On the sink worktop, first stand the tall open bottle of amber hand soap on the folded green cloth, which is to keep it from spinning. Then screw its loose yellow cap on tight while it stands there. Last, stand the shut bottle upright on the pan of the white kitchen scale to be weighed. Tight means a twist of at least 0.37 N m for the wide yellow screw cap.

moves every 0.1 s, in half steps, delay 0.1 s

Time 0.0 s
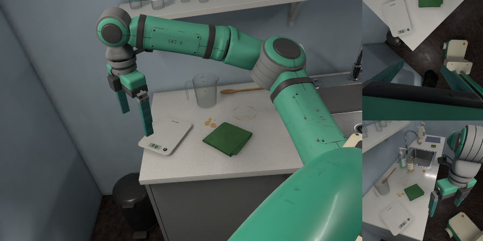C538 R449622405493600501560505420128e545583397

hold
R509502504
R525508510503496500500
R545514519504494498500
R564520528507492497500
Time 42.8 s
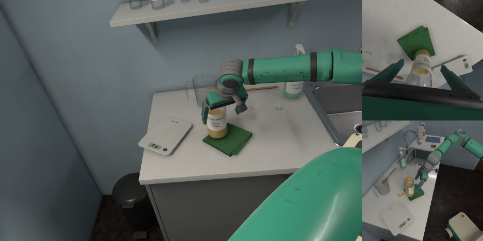C538 R514671464488591541404500473128e608596392

R483520566500500500478
R487514550
R491510533
R496504517
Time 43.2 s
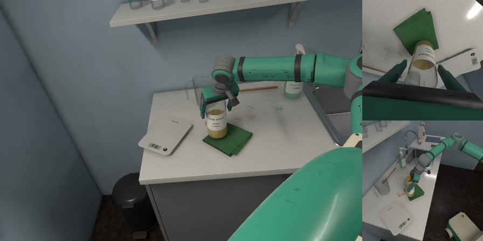C538 R511675475488591540404500472106e601601396

hold
hold
R500500500500500500460
R500500500500500500460
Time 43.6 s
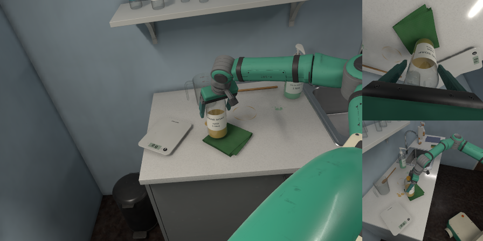C538 R511675476488591541404500473092e601601396

R500500500500500500460
R503500500500500500490
R503500500500500500490
R503500500500500500490
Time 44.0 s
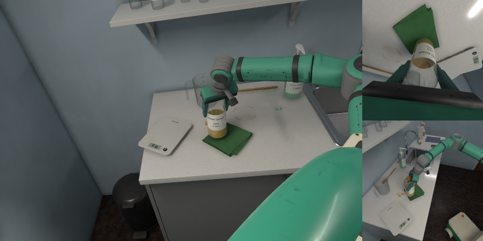C538 R511675476488590541404500472081e601601396

R502500501500500500490
hold
hold
hold
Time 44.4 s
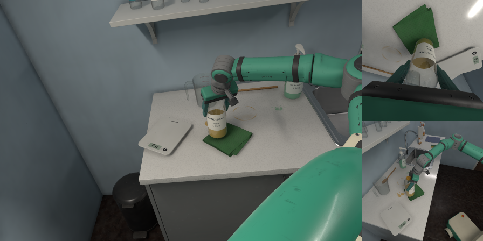C538 R511675476488591541404500472081e601601396

hold
R497484500
R489470502
R457464509500494500500
R425470516500490500500
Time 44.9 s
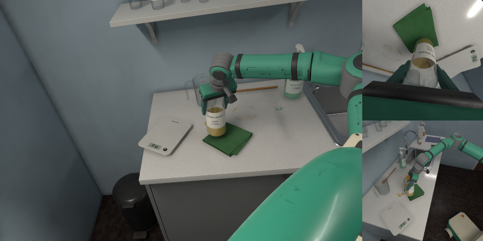C538 R507671477488591540404500471081e598600397

R403480520502490501500
R393490523502488501500
R391496523502486501500
R391496523502486501500
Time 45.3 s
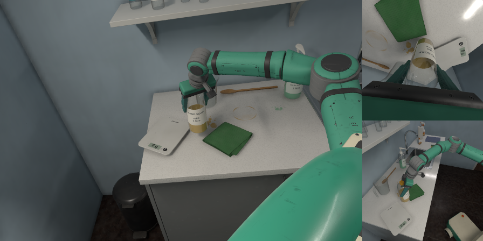C538 R484669482484591539407500462081e578602403

R391496523502486501500
R391496523502488501500
R403502520503490500500
R421512518501490498500
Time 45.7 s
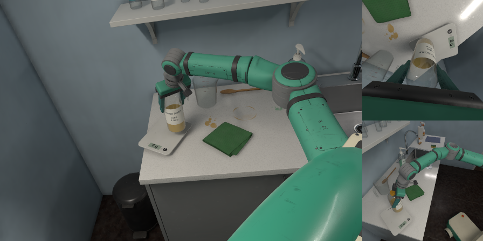C538 R461669486480591537411500454081e554606405

R453518511
R479522505502498501500
R498514503
R501502498
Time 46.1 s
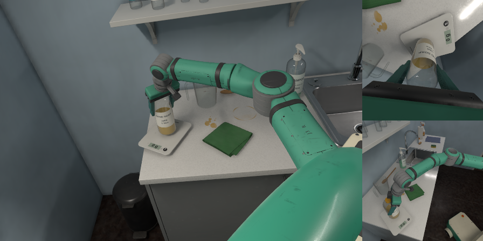C538 R454674488479590537413500451081e547610404

hold
hold
hold
hold
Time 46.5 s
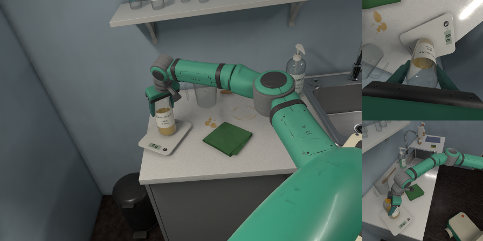C538 R454674488479590537413500451081e547610404

R500498500
R500504500
R501508498
R501506498
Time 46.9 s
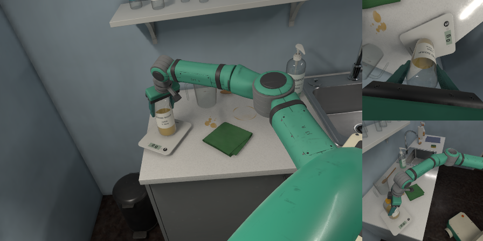C538 R454675488479590537413500451081e547611404

R500506500
R500510500
R501496498
hold
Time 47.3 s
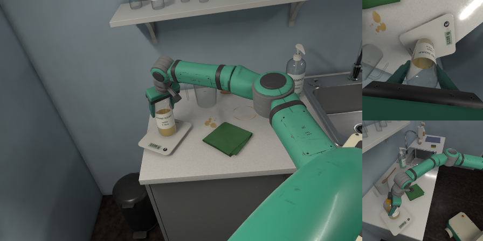C538 R454675488479590537413500451081e547611404

hold
hold
hold
R500496500
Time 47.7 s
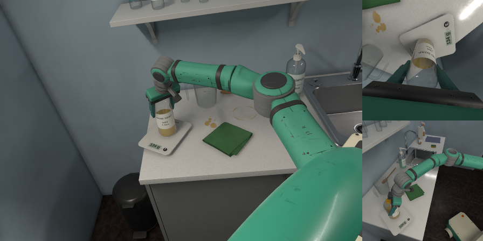C538 R454675488479590537413500451081e547611404

R499500502500500500540
R500500500500500500540
R501500498500500500530
hold
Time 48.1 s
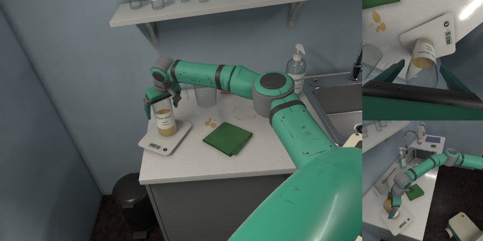C538 R454675488479590537413500451125e547611404

hold
hold
hold
hold
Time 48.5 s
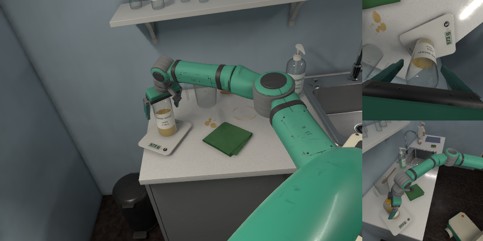C538 R454675488479590537413500451128e547611404

R505494489
R513486478
R524474463
R530466447
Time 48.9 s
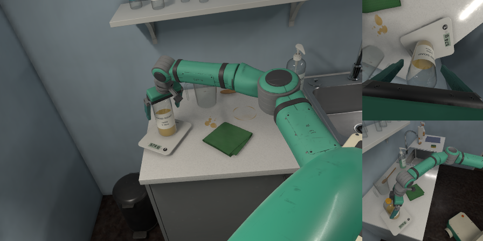C538 R457672483479590538413500451128e554607405

R536458435
R539454430
R538458436
R531466446
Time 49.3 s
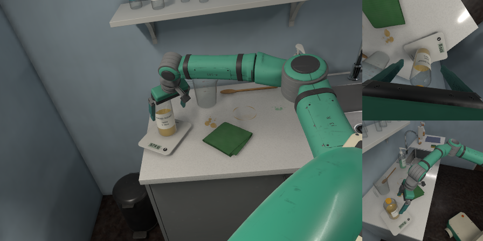C538 R465663469479590538413500451128e568598403

R520476461
R513484475
R508492489
hold
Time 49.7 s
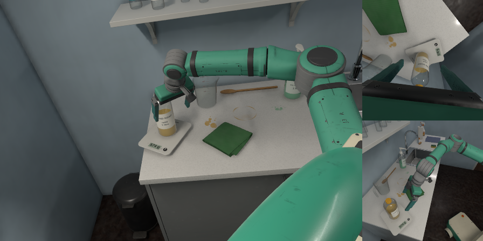C538 R468659463479590538413500451128e574595401

hold
hold
hold
hold
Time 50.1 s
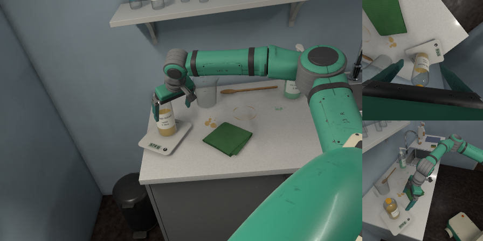C538 R468659463479590537413500451128e574595402

hold
hold
hold
hold
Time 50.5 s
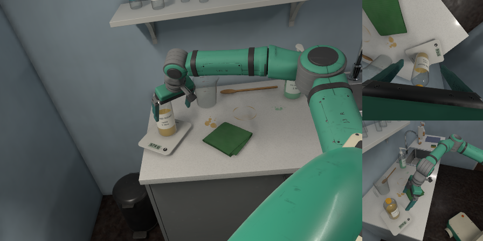C538 R468659463479590537413500451128e574595402

done
